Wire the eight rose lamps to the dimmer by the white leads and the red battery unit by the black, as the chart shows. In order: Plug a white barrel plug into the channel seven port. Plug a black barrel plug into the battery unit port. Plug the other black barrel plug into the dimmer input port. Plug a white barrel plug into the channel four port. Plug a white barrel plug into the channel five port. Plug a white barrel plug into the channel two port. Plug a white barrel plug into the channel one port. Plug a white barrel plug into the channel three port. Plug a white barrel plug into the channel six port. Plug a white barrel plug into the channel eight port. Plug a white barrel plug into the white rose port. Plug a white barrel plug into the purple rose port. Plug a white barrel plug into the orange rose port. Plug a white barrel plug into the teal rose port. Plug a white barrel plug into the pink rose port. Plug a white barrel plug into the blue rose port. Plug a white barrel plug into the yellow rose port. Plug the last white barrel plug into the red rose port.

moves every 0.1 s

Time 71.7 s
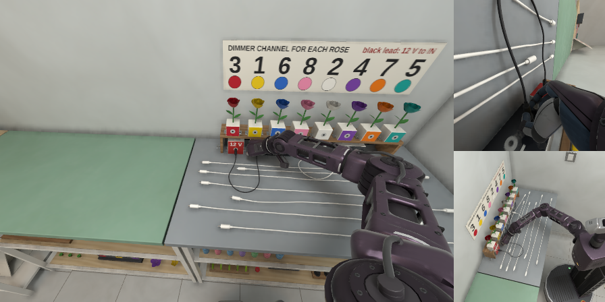C543 R530629389515569570402520501002t516528591i515548593m505538553r492536547l482535543e583574307

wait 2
Rt500513493i503487492
Rt501500500i500499500
Rt500498500i500502500
Rt501495500i500504500
R500500499t500493500i500508499m500499502r500500501l500500501
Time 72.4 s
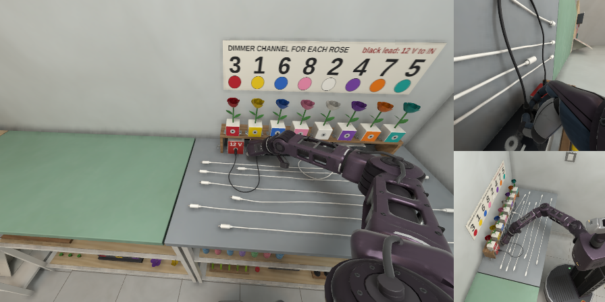C543 R531629388516570570402521501005t516527592i515550593m505538553r492536547l482535543e583574308

Rt499496499m500499506r500497503l500498504
Rt499499499i500503499m500499507r500498505l500499503
Rt499502499m500499506r500499503l501498504
Rm500500504r500500502l501499503
Rr500500502
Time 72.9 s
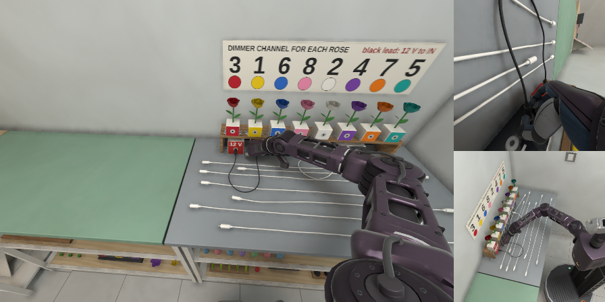C543 R531629388516570570402521501010t515523590i515556592m505536561r492534551l482533548e583574308

hold
Rm500500501r500500502l500500501
R498495494r500500502l500500501
R496487486500501501500l500500501
R495484481498504503500r500500502
R495486482495509507500r500500501
